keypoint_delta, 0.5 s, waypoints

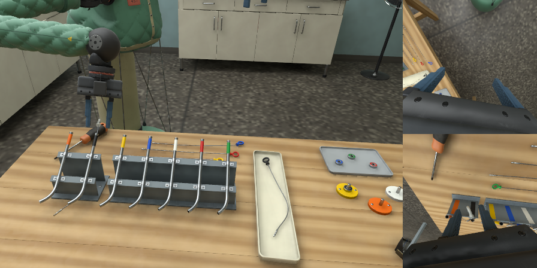R -272 436 723, -9 90 -42, 96 19 21, 40. L 192 184 1137, 0 100 0, 62 0 79, 110. Camera 568, 1 54 84, 100 -2 0

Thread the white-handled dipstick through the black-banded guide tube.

R501509518497481472494490475 L500500500500500500500500500
